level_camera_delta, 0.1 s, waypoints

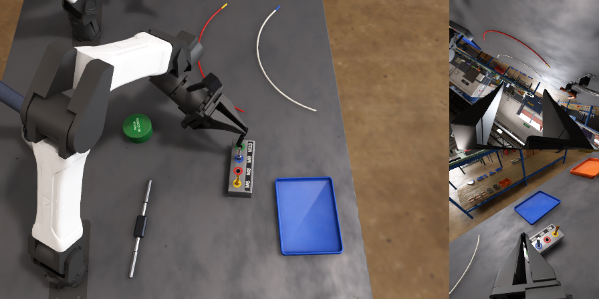R 32 720 416, 73 52 -44, -51 0 -86, 8. L -114 703 834, 74 55 -39, 21 36 91, 75. Camera 828, 0 89 46, 100 0 0

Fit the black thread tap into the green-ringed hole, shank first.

R501503499499501501492 L500500500
